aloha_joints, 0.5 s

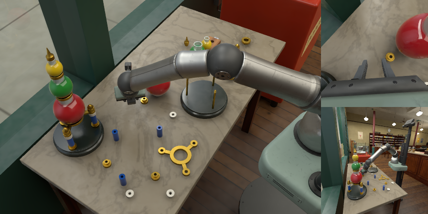R joints -44 61 -16 68 -18 43 82, 664 319 57, 40 -25 -88, -53 -85 0, 39. Torso joints 439. Base. Camera -106 814 1085, 49 -41 -77, -67 -74 -3
[-0.760, 1.063, -0.273, 1.191, -0.321, 0.751, 1.428, 0.35, 0.439, 0.000, 0.000, 0.000]

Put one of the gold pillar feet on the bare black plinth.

[-0.770, 1.118, -0.332, 1.052, -0.228, 0.981, 1.644, 0.35, 0.439, 0.000, 0.000, 0.000]
